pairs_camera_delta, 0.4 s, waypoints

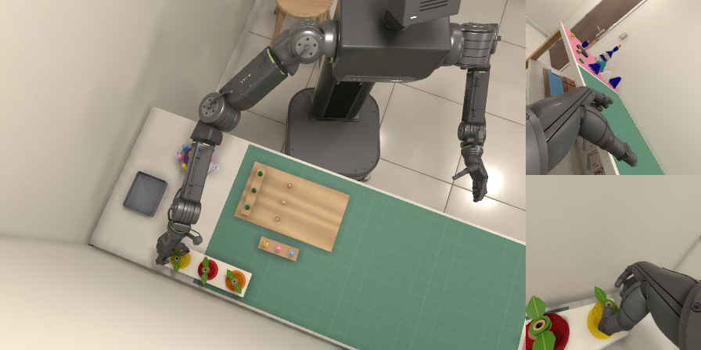R -267 258 1271, 15 62 77, -89 43 -17, 23, tips 14 14 90, 14 64 92, 6 37 62, -8 35 54, -18 34 48. L 649 41 1318, -67 70 -25, -74 -67 8, 81, tips 13 10 103, 18 -89 104, 3 -89 105, -11 -90 102, -24 -88 86. Base. Camera 1384, -2 -21 -98

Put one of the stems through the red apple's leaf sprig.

R: position x=+0 y=-2 z=-11 rotation rx=+0.0 ry=+0.0 rz=-0.1 grip=-1 thumb thumb_x=+0 thumb_y=+0 thumb_z=+0 index index_x=+0 index_y=+0 index_z=+0 middle middle_x=+0 middle_y=+0 middle_z=+0 ring ring_x=+0 ring_y=-2 ring_z=+2 little little_x=+1 little_y=-1 little_z=+1 | L: position x=+0 y=+0 z=+0 rotation rx=+0.0 ry=-0.1 rz=+0.0
